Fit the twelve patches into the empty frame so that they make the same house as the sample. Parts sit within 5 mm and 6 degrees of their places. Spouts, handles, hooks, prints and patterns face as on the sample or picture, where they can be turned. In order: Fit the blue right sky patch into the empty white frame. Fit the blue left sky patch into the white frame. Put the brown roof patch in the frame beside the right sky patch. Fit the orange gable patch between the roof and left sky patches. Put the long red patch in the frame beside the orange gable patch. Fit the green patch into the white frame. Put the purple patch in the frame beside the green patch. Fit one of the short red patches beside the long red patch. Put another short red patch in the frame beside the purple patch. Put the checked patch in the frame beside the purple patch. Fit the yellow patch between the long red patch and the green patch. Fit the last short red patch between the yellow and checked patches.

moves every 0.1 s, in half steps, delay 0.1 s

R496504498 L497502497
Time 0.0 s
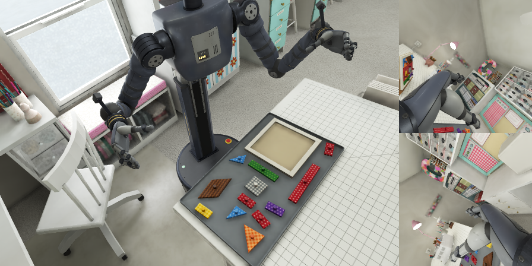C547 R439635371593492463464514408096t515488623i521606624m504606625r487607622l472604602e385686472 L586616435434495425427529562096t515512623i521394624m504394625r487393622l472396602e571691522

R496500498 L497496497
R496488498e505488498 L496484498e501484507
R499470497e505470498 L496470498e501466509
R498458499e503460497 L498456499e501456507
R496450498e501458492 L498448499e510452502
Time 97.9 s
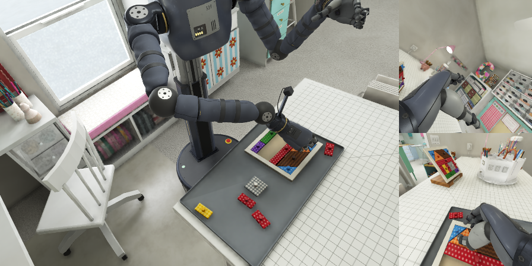C547 R573681399542583536564501423016t515525624i515569626m507544574r490540566l479539560e456623398 L586590435434495425427529562096t515512623i521394624m504394625r487393622l472396602e571666523

R541502495499538502500
R541502495499538502500
R542502494497538501500e575510542
R539504495497536501500e577504545
R536506496499534502500e574502551
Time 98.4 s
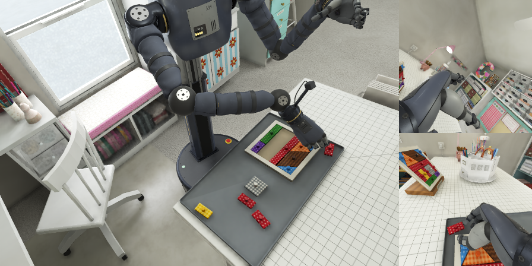C547 R585681397551584519533501406016t515525624i515569626m507544574r490540566l479539560e470630406 L586590435434495425427529562096t515512623i521394624m504394625r487393622l472396602e571666523

R529512499500528500500e570504551
R522520500500522500500
R512526498499514502500
R504526500
R499520497
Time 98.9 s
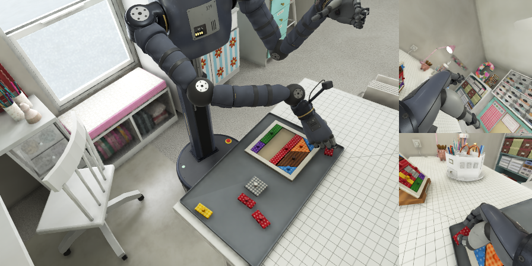C547 R593685396553584506511500401016t515525624i515569626m507544574r490540566l479539560e482631416 L586590435434495425427529562096t515512623i521394624m504394625r487393622l472396602e571666523

hold
hold
hold
hold
hold
R496514500501502498500t500504500i501495500
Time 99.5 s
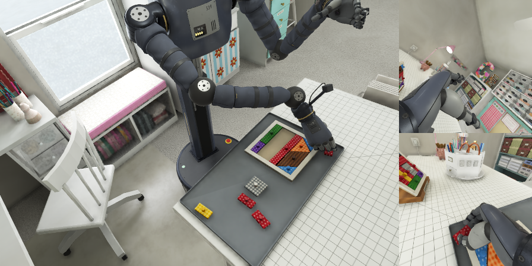C547 R593688396553585506510500401016t515525624i515569626m507544574r490540566l479539560e483632418 L586590435434495425427529562096t515512623i521394624m504394625r487393622l472396602e571666523

R496524500t500505500i501494500
R497522501t500505500i501494500
R497514501t500505500i500494500
Rt500504500i500494500
Rt500504500i500494500
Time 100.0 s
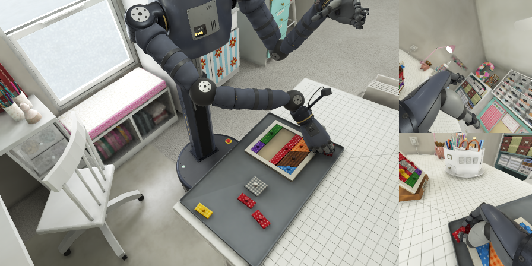C547 R593692397554584506510500400006t515532624i516561626m507544574r490540566l479539560e484634419 L586590435434495425427529562096t515512623i521394624m504394625r487393622l472396602e571666523

Rt500505500i501494500
Ri500499500
Rt500503499i501495498
Rt500504498i501493497m500500498r500501498l500500498
Rt500505498i501492498m500500497r500500497
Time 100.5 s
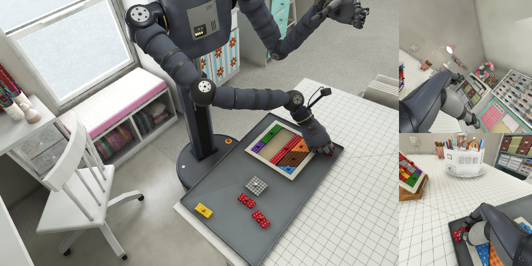C547 R593692397554584505509500400002t516534625i516557626m507544574r490540566l479539560e484634419 L586590435434495425427529562096t515512623i521394624m504394625r487393622l472396602e571666523

Rm500500497l501500497
Rm500500497r500500497
hold
Ri501494498m500500498l500501498
Rm500500498r499501498
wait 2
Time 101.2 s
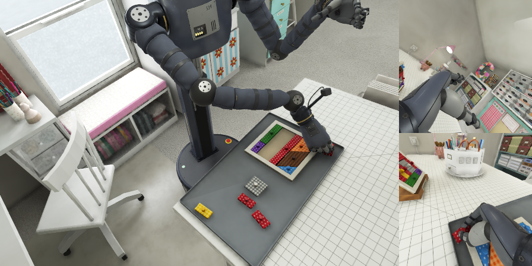C547 R593692396554584505509500400001t515534624i516556626m507544568r490541561l479540555e484634419 L586590435434495425427529562096t515512623i521394624m504394625r487393622l472396602e571666523

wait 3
R496484500
R496466500
R490452502500492500500
R482450508500482500500e483476469
R473464513500474500500e470480463
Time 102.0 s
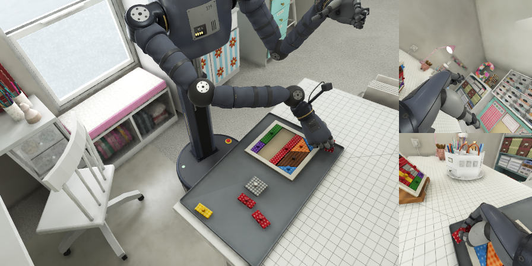C547 R592685397554584507512500401001t515534624i516556626m507544568r490541560l479540555e481632416 L586590435434495425427529562096t515512623i521394624m504394625r487393622l472396602e571666523

R467482517500466500500e462488467
R465494520501462498500e460494470
R465498520501462498500e463492474
R465502520500462500500e468490478
R465502520500462500500e474484480
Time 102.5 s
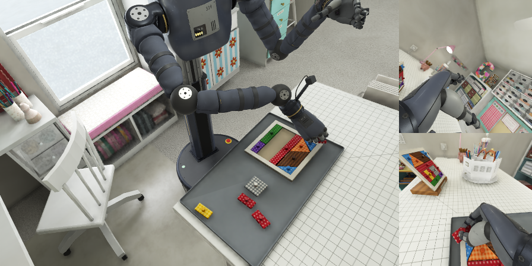C547 R584680403550584522541500409001t515534624i516556626m507544568r490541560l479540555e468629405 L586590435434495425427529562096t515512623i521394624m504394625r487393622l472396602e571666523

R465502520502464501500
R466500518502464501500
R466502518500462500500
R467502521501462498500
R467502521502462501500
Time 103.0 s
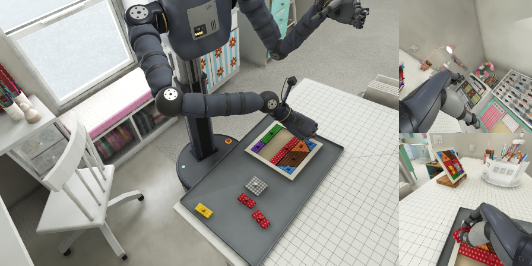C547 R575680409539584537570500428001t515534624i516556626m507544568r490541560l479540555e458624399 L586590435434495425427529562096t515512623i521394624m504394625r487393622l472396602e571666523

R467502521502462501500e504456486
R467502521500462500500e506462490
R465502520500464500500
R470506520500464500500
R471514518500466500500
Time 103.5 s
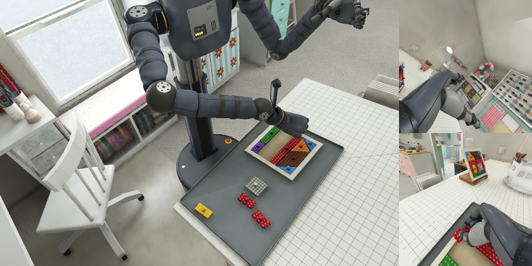C547 R566680415524584548590500456001t515534624i516556626m507544568r490541560l479540555e455615395 L586590435434495425427529562096t515512623i521394624m504394625r487393622l472396602e571666523

R477524514502474501500
R485534509502484501500
R493534506501492498500
R497528501
hold
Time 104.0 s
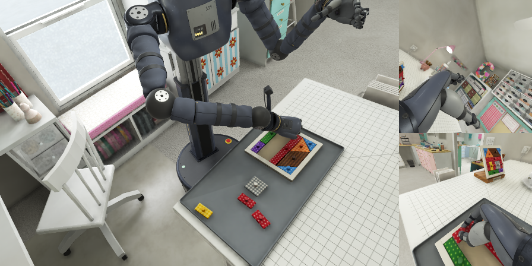C547 R561686419514584553597500475001t515534624i516556626m507544568r490541560l479540555e452624397 L586590435434495425427529562096t515512623i521394624m504394625r487393622l472396602e571666523

R496506498
Rt502506499
hold
R499502497
hold
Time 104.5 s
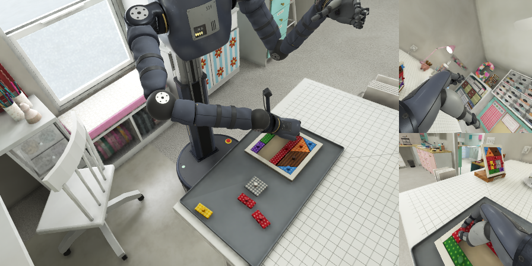C547 R561688419514584553597500475002t516534625i516556626m507544568r490541560l479540555e452625397 L586590435434495425427529562096t515512623i521394624m504394625r487393622l472396602e571666523

R499502497
R500504496
R500508494
R500510496
R498510499t500506498
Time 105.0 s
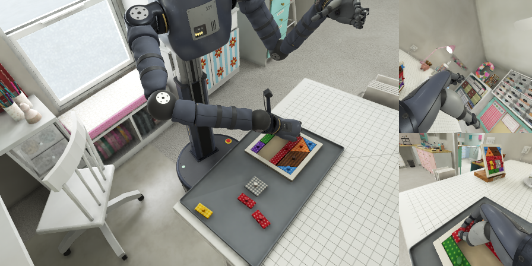C547 R561688418514584552597500475001t517534625i516556626m507544568r490541560l479540555e453626398 L586590435434495425427529562096t515512623i521394624m504394625r487393622l472396602e571666523

R498510499
R498508499
R500506500
R502504501
R500504500
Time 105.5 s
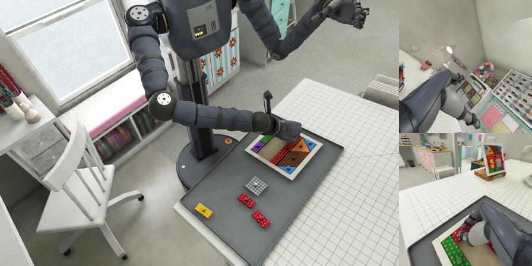C547 R562690419514584553597500475001t516534625i516556626m507544568r490541560l479540555e453627399 L586590435434495425427529562096t515512623i521394624m504394625r487393622l472396602e571666523

hold
R498504499
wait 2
Rt500503499i500497499
R498502499t500499500i500499500
Rt500498500i500502500
Rt500497500i500503500
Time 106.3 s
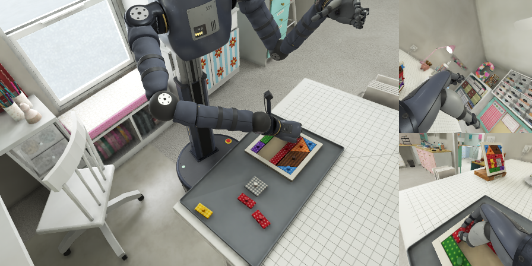C547 R562690419514584553597500475003t516533625i516557626m507544568r490541560l479540555e453627399 L586590435434495425427529562096t515512623i521394624m504394625r487393622l472396602e571666523

Rt500496500i499504500
Rt500492500i499509500m500500502r500500501l500500501
Rt499490500i499510500m500499503r500500502l500499502
Rt499493500i499510499m500499504r500501503l501498503
Rt499498500i499507499r500500502l501499503
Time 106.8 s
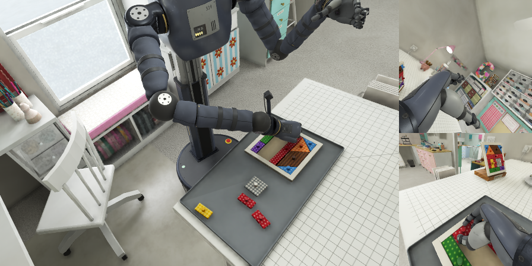C547 R562690419514584553597500475016t516524624i515566626m507544571r490541562l478540556e453627399 L586590435434495425427529562096t515512623i521394624m504394625r487393622l472396602e571666523

Ri500503500m499500502r500500502
Ri500499500m499500502r500500502
Rr500500502l500500501
R499498497l500500501
R499494497r500499501
R499484497t500501500e515480495
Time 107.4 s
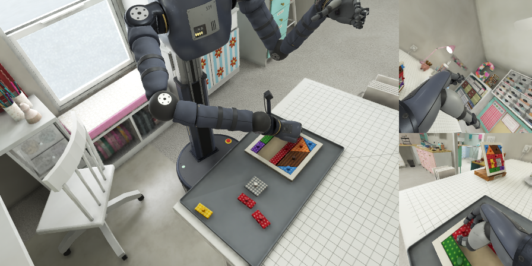C547 R562690419514584553597500475018t515523624i515570625m506543574r490541565l479539559e453627399 L586590435434495425427529562096t515512623i521394624m504394625r487393622l472396602e571666523

R497472497t500502500
R488466482502508501500t500502500
R475468457504518500500
R463478433505528498500
R455492421505534498500
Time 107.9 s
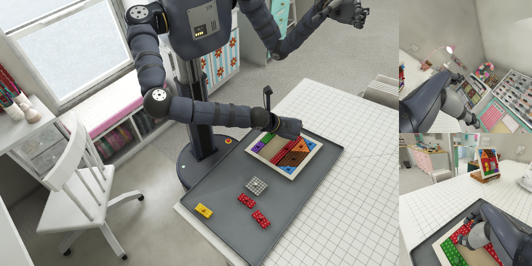C547 R560683415517583553595500469016t515525624i515570625m506543574r490540566l479539559e450621395 L587590435434495425427529562096t515512623i521394624m504394625r487393622l472396602e571666523

R455500416505538498500e464472487
R455502416506538496500e468470489
R456502414504538495500
R456504414503536497500
R456504414505536498500
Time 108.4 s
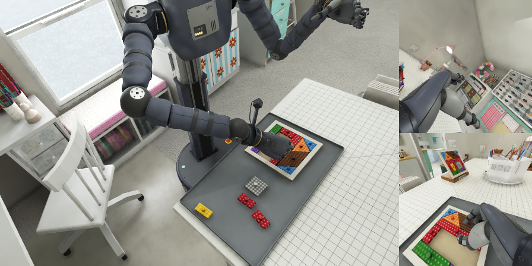C547 R549681393537580547579499438016t515525624i515570625m506543574r490540566l479539559e436614392 L586590435434495425427529562096t515512623i521394624m504394625r487393622l472396602e571666523

R454504413506538496500
R454504413504538495500
R456502414502538494500
R455502416502538494500
R455504416502538494500
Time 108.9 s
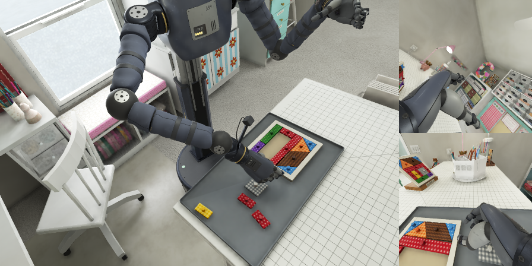C547 R538681370554577534553500415016t515525624i515570625m506543574r490540566l479539559e424617393 L586590435434495425427529562096t515512623i521394624m504394625r487393622l472396602e571666523

R455504416502538494500
R457504417502538494500
R458506419502538494500e497528512
R460508425502536494500
R467514434500530496500
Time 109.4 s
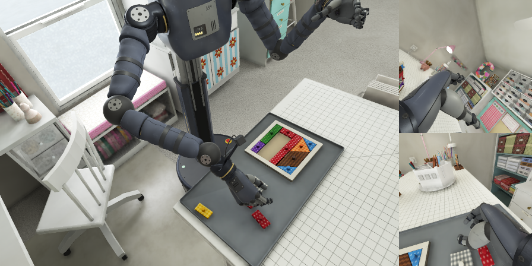C547 R527681347567573514520500402016t515525624i515570625m506543574r490540566l479539559e418626397 L586590435434495425427529562096t515512623i521394624m504394625r487393622l472396602e571666523

R474524448500524496500
R483528467501516498500
R493528486
R498520495
R498512499
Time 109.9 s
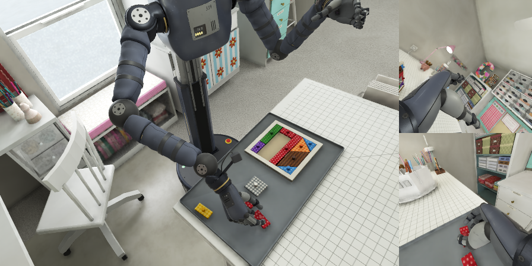C547 R521686335570571501501500400016t515525624i515570625m506543574r490540566l479539559e420632400 L586590435434495425427529562096t515512623i521394624m504394625r487393622l472396602e571666523

hold
hold
hold
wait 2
R502502496
hold
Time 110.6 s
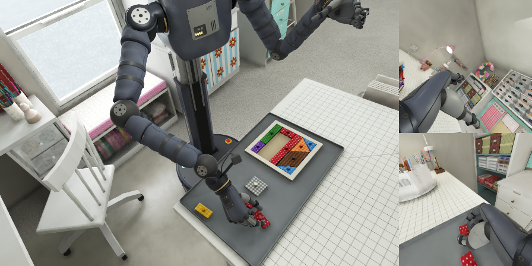C547 R521688335570571501501500400016t515525624i515570625m506543574r490540566l479539559e420632400 L586590435434495425427529562096t515512623i521394624m504394625r487393622l472396602e571666523

hold
R497504497
hold
R499506497t500504500i500496500
R498514499t500505500
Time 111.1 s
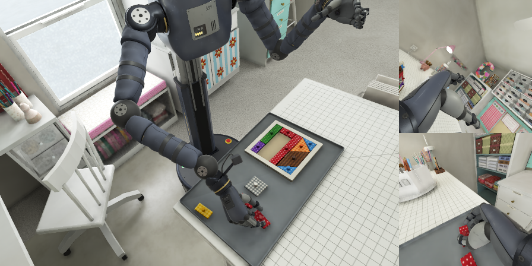C547 R521688335570571501501500400016t515525624i515569625m506543574r490540566l479539559e420632400 L586590435434495425427529562096t515512623i521394624m504394625r487393622l472396602e571666523

R498524499499500497500t500505500i500496500
R497524497t500505500i500495500
R497516497500500500500t500504500
Rt500504500i501495500
Rt500504500i501495500
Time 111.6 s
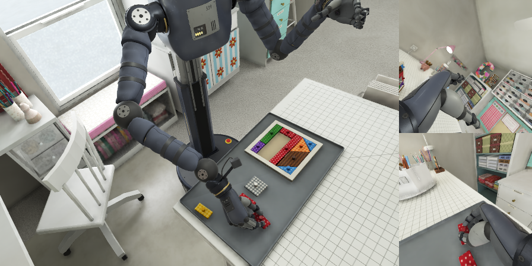C547 R521692335570571501502500400005t515533625i515563625m506543574r490540566l479539559e422635401 L586590435434495425427529562096t515512623i521394624m504394625r487393622l472396602e571666523

R499504497t499505500i500495500
Rt500505500i500495500
Rt500502499i500498499
Rt500504498i501496498m500500498r500500498l500500498
Rm500500497r500500497
Rt500506499i501494499r500500497l501500497
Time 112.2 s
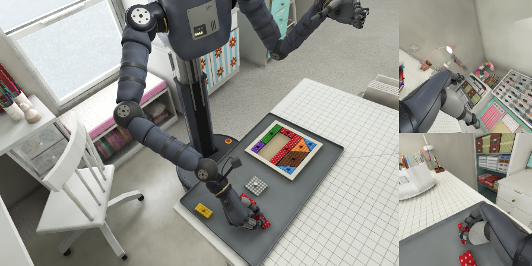C547 R521692335570571501501500400001t515535625i516559625m506543574r490540566l478539559e422635401 L586590435434495425427529562096t515512623i521394624m504394625r487393622l472396602e571666523

Rm500500497r500500497l501501498
hold
hold
Rm500500498r500501499l500500499
R498500499
R498488499
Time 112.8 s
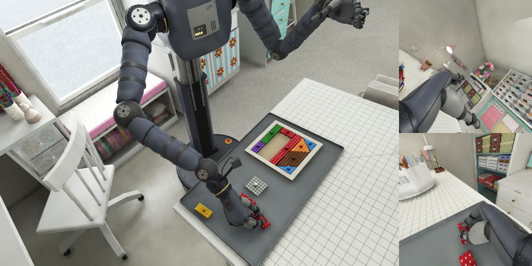C547 R521692335570571501501500400000t516536625i516558626m506543569r490540561l479540556e422635401 L586590435434495425427529562096t515512623i521394624m504394625r487393622l472396602e571666523

R500470500
R504454517
R508450538500496500500e477484497
R513464566500494500500e478494501
R518480586501492498500
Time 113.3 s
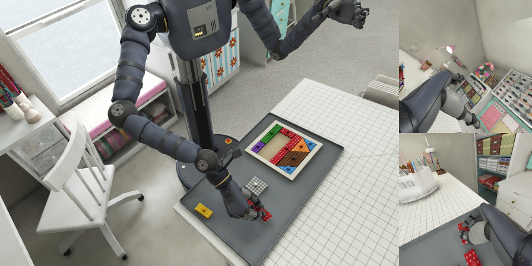C547 R522683339570571501502500400000t515536625i516558626m506543568r490541561l479540555e417632400 L586590435434495425427529562096t515512623i521394624m504394625r487393622l472396602e571666523

R523496596501490498500
R523500596500490500500
R522504598500492500500
R522502598500492500500e508522512
R522504598502490501500
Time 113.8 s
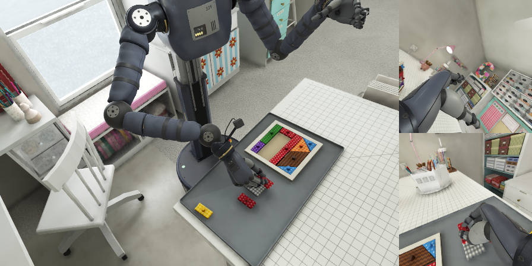C547 R528680365570571506510499400000t515536625i516558626m506543568r490541561l479540555e412637404 L586590435434495425427529562096t515512623i521394624m504394625r487393622l472396602e571666523

R523506596503490499500
R520510591501490498500
R518514581500492500500
R514526560500494500500
R508534538e522524514
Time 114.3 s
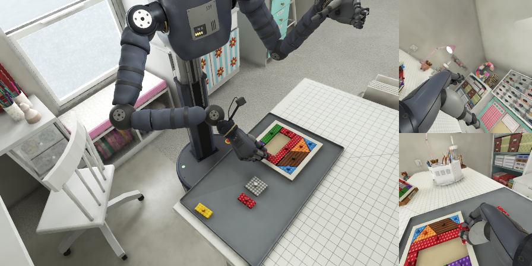C547 R534681391569571512518500402000t515536625i516558626m506543568r490541561l479540555e414643409 L586590435434495425427529562096t515512623i521394624m504394625r487393622l472396602e571666523

R503534519
R498528504
hold
R497506497
hold
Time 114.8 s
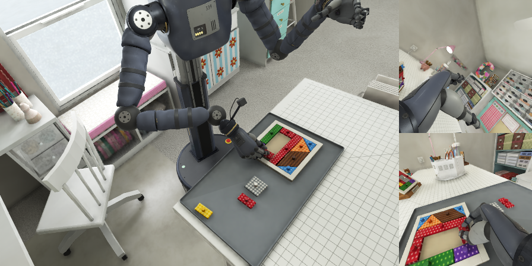C547 R535688396569571513519500402000t515536625i516558626m506543568r490541561l479540555e415647412 L586590435434495425427529562096t515512623i521394624m504394625r487393622l472396602e571666523

R498502499
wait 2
R498504499502504501500
R497504501502508501500
R499506502500508500500
R500510500
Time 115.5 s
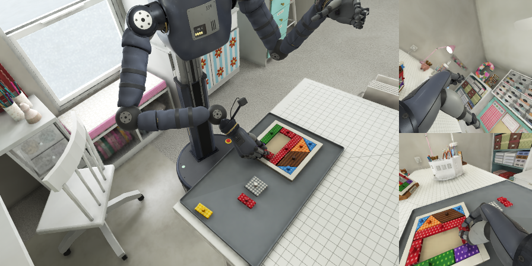C547 R535688396570571511516500401000t515536625i516558626m506543568r490541561l479540555e415648412 L586590435434495425427529562096t515512623i521394624m504394625r487393622l472396602e571666523

R499512497
R497510497
R493508495
R490506492
R492506492
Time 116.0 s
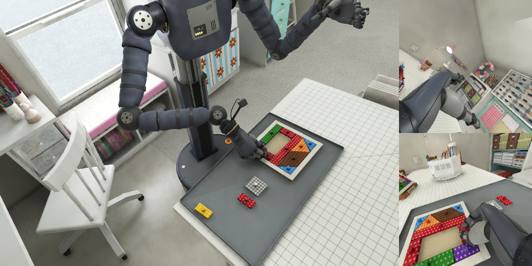C547 R535690396570571510515500401000t515535625i516558626m506543568r490541561l479540555e416649413 L586590435434495425427529562096t515512623i521394624m504394625r487393622l472396602e571666523

R494508493
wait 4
R498502499t500505499i500496499
Rt500502500i500499500
Rt500499500i500501500
Rt500497500i500502500
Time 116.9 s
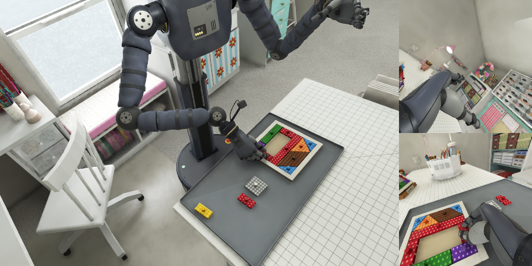C547 R534691395570571510515500401001t516535625i516559626m506543568r490541561l479540555e415649413 L586590435434495425427529562096t515512623i521394624m504394625r487393622l472396602e571666523

Rt500496500i500503500
Rt500495500i500504500
Rt499490499i499509499m500500502r500500502l500500502
Rt499490499i499507499l500499502
Rt500495499m500501503r500500502l501499503
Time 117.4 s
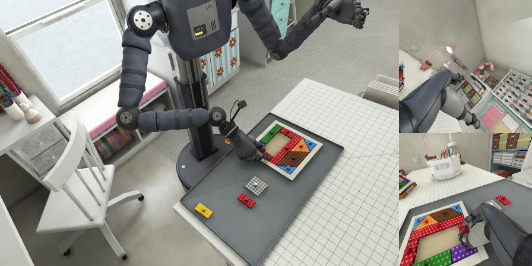C547 R534691395570571510515500401012t515527625i516566626m506543569r490541562l478540556e415649413 L586590435434495425427529562096t515512623i521394624m504394625r487393622l472396602e571666523

Rt500499500m500500502r500500502l500500502
Rt500502500m500500502r500500502l500500502
Rm500500502r500500502
R498500499t500501500m500500502
R498496499m500500502r500499501
R499490497
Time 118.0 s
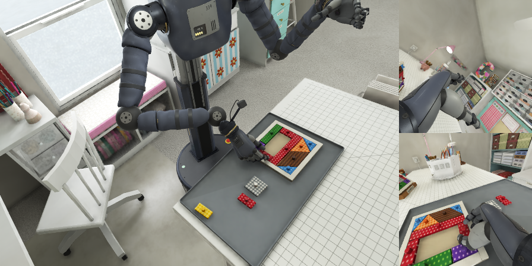C547 R534690395570571510515500401016t515525624i515569625m506543573r490541565l478539559e415649413 L586590435434495425427529562096t515512623i521394624m504394625r487393622l472396602e571666523

R497480497
R495470491500502500500
R485468468501510503500e511486483
R476472444500520506500e512484481
R467482423499528508500e515488485
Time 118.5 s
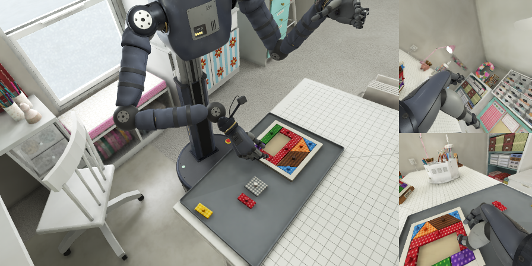C547 R533683391569572507509500400016t515525624i515569625m506543574r490540566l478539559e414647411 L586590435434495425427529562096t515512623i521394624m504394625r487393622l472396602e571666523

R463494413500532511500e520492489
R464502415501534509500e524496490
R467508423501530509500
R474516437501524507500
R480524455502516505500
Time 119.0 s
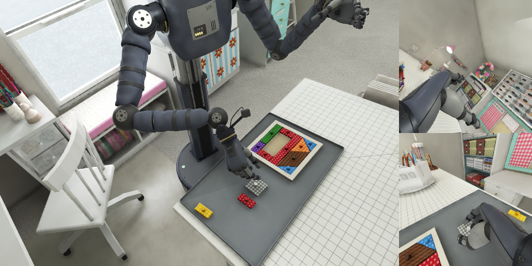C547 R524682369562578488481500402016t515525624i515569625m506543574r490540566l478539559e416643408 L586590435434495425427529562096t515512623i521394624m504394625r487393622l472396602e571666523

R489528476501510503500
R495524491
R498516499
hold
hold
